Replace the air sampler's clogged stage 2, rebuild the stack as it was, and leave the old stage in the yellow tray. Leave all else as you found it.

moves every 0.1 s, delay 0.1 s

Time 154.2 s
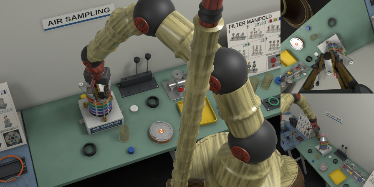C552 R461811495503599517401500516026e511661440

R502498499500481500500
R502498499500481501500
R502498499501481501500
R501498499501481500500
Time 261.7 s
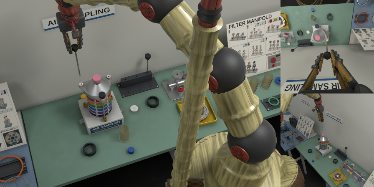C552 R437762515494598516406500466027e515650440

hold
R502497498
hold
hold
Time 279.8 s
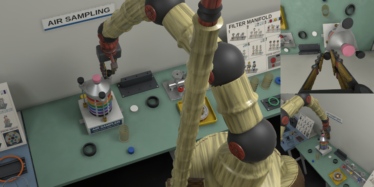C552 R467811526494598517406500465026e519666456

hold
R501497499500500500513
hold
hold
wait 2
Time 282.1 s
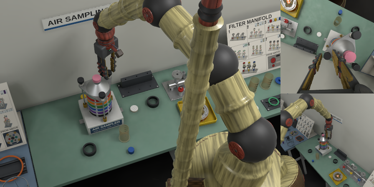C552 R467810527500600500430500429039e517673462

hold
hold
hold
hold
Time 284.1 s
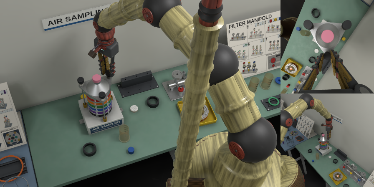C552 R467810527500600500426500567026e517673462

R501498499500553501500
R501498499500553500500
R501498499500553500500
R501498499500553500500
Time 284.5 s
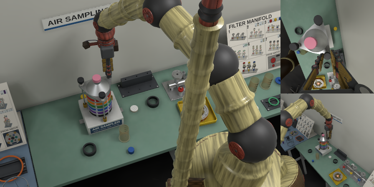C552 R467810527500600500493500600026e517673462

R501498499500554500500
R501498499500550500510
R501498499500532500508
hold
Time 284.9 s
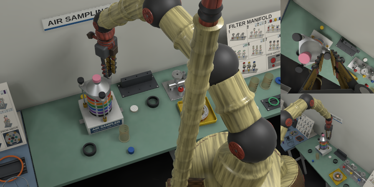C552 R466810526500600500561500580026e517673462

R501498499500502500500
hold
hold
R502498498
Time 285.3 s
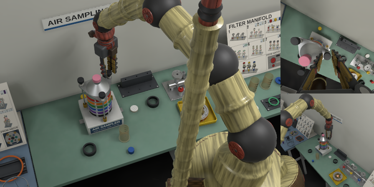C552 R466811527500600500564500577034e517673462

hold
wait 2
R501498499500478500500
R501498499501457500500
R501498499501447500500
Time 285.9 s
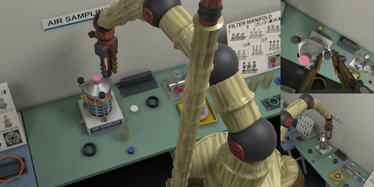C552 R467810527500600500556500583034e517673462

R502498498500446500500
R502498499500446500500
R501498499500446500500
R501498499500446500500
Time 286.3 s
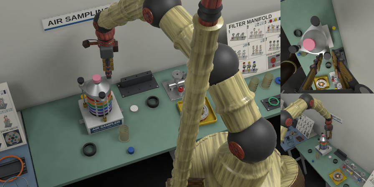C552 R467811527500600500482500598034e517673462

R501498499500446500500
R501498499500446500500
R501498499500446500500
R501498498501446500500
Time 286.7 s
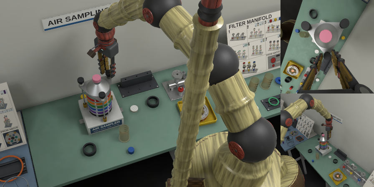C552 R466811527500600500418500557034e517673462

R502498498501446500500
R501497499500446500500
R501498499500446500500
R501498499500446500500
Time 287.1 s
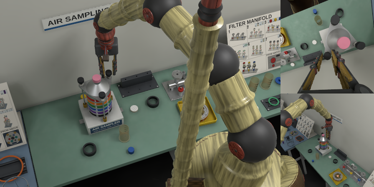C552 R467810526500600500401500483034e518673462

R502498499501446500500
R501497499501446500500
R501498499501446500500
R501498499500446499500
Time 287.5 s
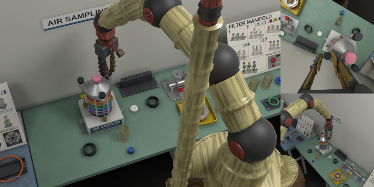C552 R466810527500600500450500413034e518673462

R502498499500446499500
R501498499500446500500
R501498498500446500500
R501498498501446500500
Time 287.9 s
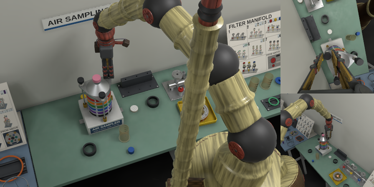C552 R467811527500600500516500401034e518674462

R501498498501446500500
R501498499500446500500
R501498499500446500500
R502498499500446500500
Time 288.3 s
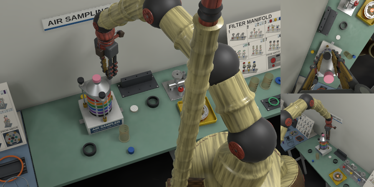C552 R466811527500600500581500441034e517674462

R502498499500446500500
R501498499500446500500
R501498498501449500500
R501498498501467500500
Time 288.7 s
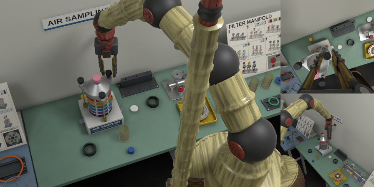C552 R467811527500600500599500514034e518674462

hold
hold
R501498499500500500484
hold
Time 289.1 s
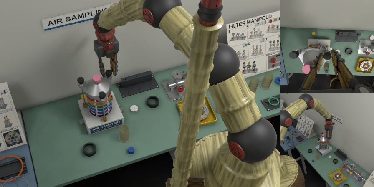C552 R466811527500600500591500542034e517673461

hold
hold
hold
hold
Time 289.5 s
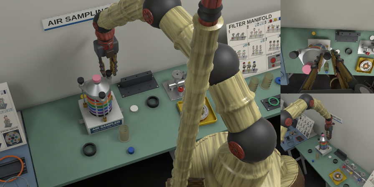C552 R466811527500600500591499543027e517674461

hold
hold
hold
hold
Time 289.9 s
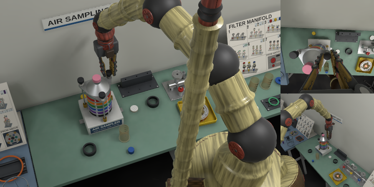C552 R466811527500600500590499543026e517674461

R502498499500504501500
R502498499500523501500
R502498499500544500500
R502498499500556501500
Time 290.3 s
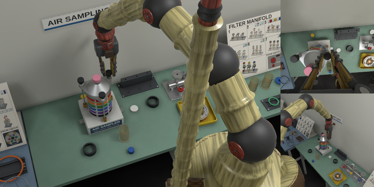C552 R466811527500600500597500522026e518673461

R502498499500558501500
R502498499499558501500
R501498499500558501500
R501498498500558501500
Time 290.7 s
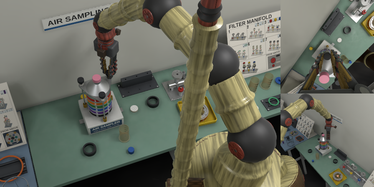C552 R467811527500600500576500435026e518674462

R501498499500558500500
R501498499500558501500
R501498499500558501500
R501498499500558501500
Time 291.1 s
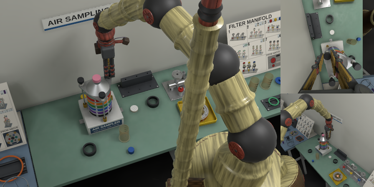C552 R467811527500600500502500400026e518674462

R501498499500558500500
R501498499500558501500
R501498499500558501500
R501498499500558501500
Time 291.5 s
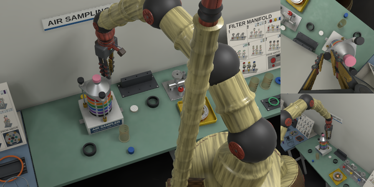C552 R467811527500600500435500424026e518674461

R501498499500558501500
R501498499500558501500
R501498499500558501500
R501498499500558501500
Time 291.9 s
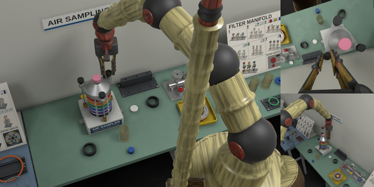C552 R467811526501600500400501497026e517674461

R501498500500558501500
R501498500500558501500
R502498500500558501500
R502498499501558501500
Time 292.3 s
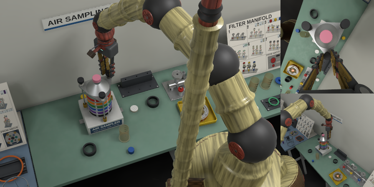C552 R466811526501600499430501572026e517674462

R502498499501558501500
R502498499501558500500
R502498499500558500500
R502498499500558500500
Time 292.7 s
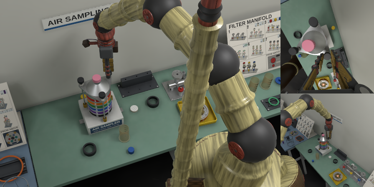C552 R466811527500600500507500600026e518674462

R502498499500554500500
R502498499500534500500
R502498499500513500500
hold
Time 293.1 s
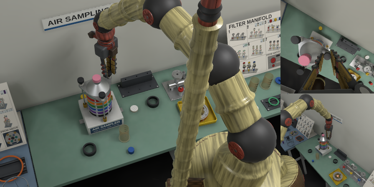C552 R466811527500600500563500578026e518674462

hold
R502498499500500500510
R502498499500500500508
hold
hold
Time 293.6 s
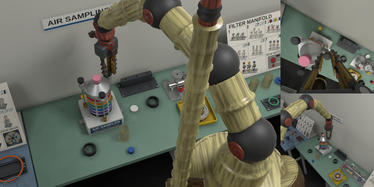C552 R466811527500600500564500577028e518674462

hold
Re494501505
hold
hold
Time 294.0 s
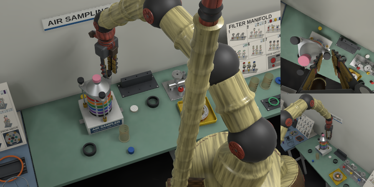C552 R467811527500600500564500577034e518674462

hold
hold
R501498498501477500500
R501498498501454500500
R501498498500443500500
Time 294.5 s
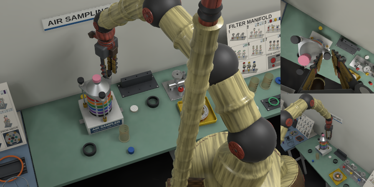C552 R466811527500600500546500589034e517673462

R501498499500442500500
R502498499500442500500
R502498499500442500500
R501497499500442500500
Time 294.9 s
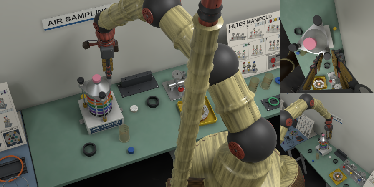C552 R466811527500600500475500597034e517673462

R501498499501442500500
R501498498501442500500
R501498498500442500500
R501497499500442500500
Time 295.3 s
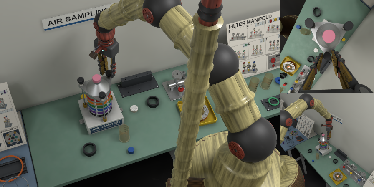C552 R466811527500600500411500546034e517673462

R502498499501442500500
R502498499501442500500
R501498499500443499500
R501497499500443499500
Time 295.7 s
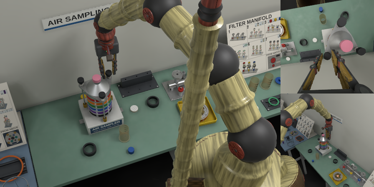C552 R467811527500600500406500465034e518673462

R501498499501442500500
R501498499501442500500
R501498498500442500500
R501498498500442500500
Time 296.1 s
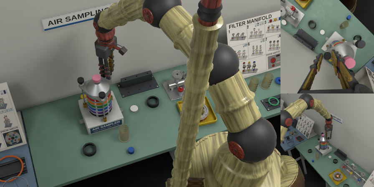C552 R467811527500600500462500407034e517673462

R501498499500442500500
R501497499501442500500
R501497499501442500500
R501497499500442500500
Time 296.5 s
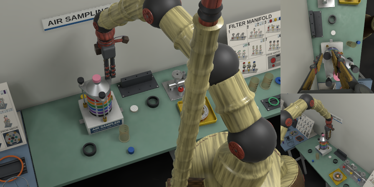C552 R466811527500600500543500410034e517673462

R501498498500443500500
R501498499501443500500
R501498499501442500500
R501498499500442500500
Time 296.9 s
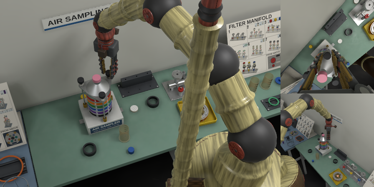C552 R466811527500600500596500471034e518673462

R502498498500446500500
R502498498500465500500
hold
R501498499
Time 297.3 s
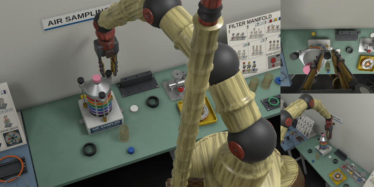C552 R466811526500600500591500541034e518673462

R501498499500500500484
Re496503505
hold
hold
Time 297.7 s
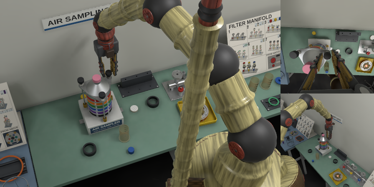C552 R466811526500600500591500542034e517673462

hold
hold
hold
hold
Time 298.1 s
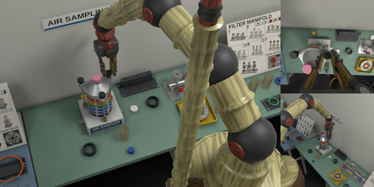C552 R466811526500600500591500542027e517673462

hold
hold
R501497499501504500500
R501498499501523500500
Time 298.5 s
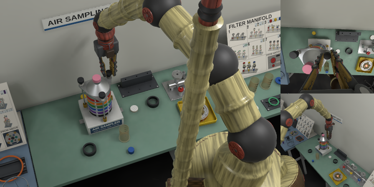C552 R466811526500600500591500542026e517673462

R501498499500544500500
R501498499500555500500
R501498499500558500500
R501498499500558501500
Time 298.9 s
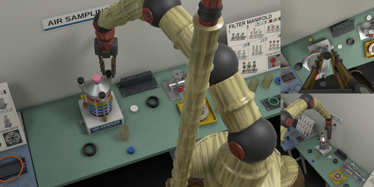C552 R466811526500600500598500481026e517673462

R501498499500558501500
R501498499500558500500
R501498499500558501500
R501498498500558501500
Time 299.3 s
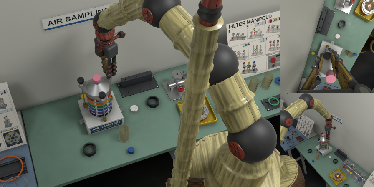C552 R466811527501600500552500415026e517673462

R501498498500558501500
R501498498500558500500
R501498498500558501500
R501498498500558501500
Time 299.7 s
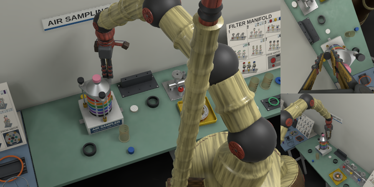C552 R466811527500600500482500402026e517673462

R501498498500558501500
R501498498500558500500
R501498498499558501500
R501498498500558501500
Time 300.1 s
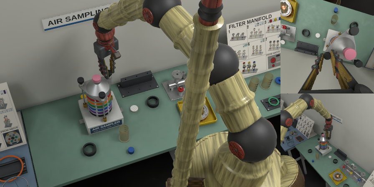C552 R466811527501600501415501448026e517673462

R501498498500558501500
R501498498500558501500
R501498498500558501500
R501498498500558501500
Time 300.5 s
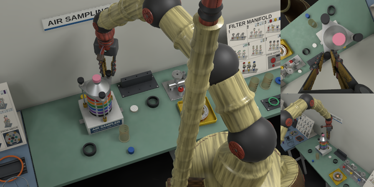C552 R467811527501600500404501528026e517673462

R501498498500558501500
R501498498500558501500
R501498498500558501500
R501498499500558501500
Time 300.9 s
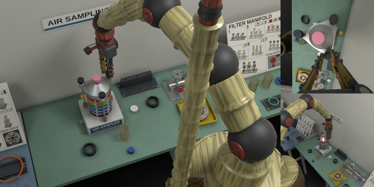C552 R467811527501600500456500590026e517674462

R501498499500558501500
R501498499501558501500
R501498499501554501510
R501498499500535501508
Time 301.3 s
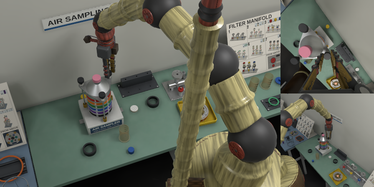C552 R467811526501600500537500593026e517674462

hold
hold
R501498499500500500500
Re496503505
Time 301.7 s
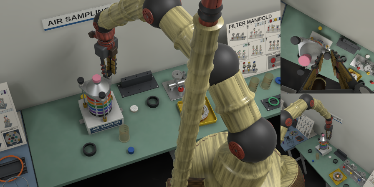C552 R466811526500600500563500577031e517674462

hold
hold
hold
R501498498501477500500
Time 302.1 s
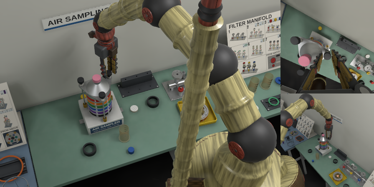C552 R466811527500600500564500577034e517673462

R501498498501454500500
R501498499500443500500
R501497499500442500500
R501498499500442500500
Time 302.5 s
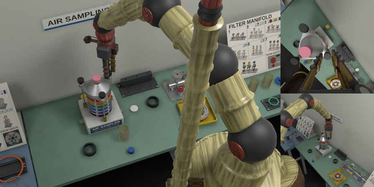C552 R466811526500600500506500600034e517673462

R501498499500442500500
R502498499500442500500
R502497499501442500500
R502498498501442500500
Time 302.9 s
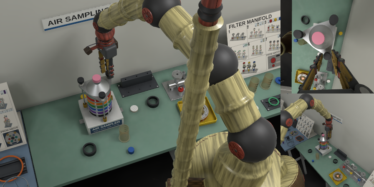C552 R466811527500600500438500578034e517673462

R501498498500442500500
R501498498500442500500
R501498499500442500500
R501498499500442500500
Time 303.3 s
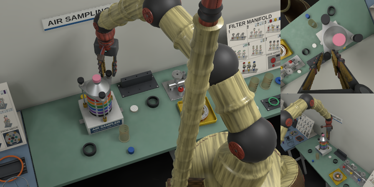C552 R466811526500600500400500507034e517673462

R501498499501443499500
R502498499501443500500
R502498498500442500500
R502498499500442500500
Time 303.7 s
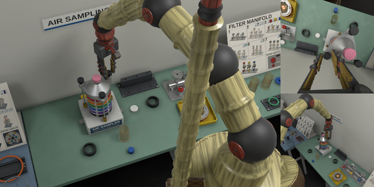C552 R466811527500600500428500431034e517673462

R501498499501442500500
R501498499501442500500
R501498498500442500500
R501498499500442500500
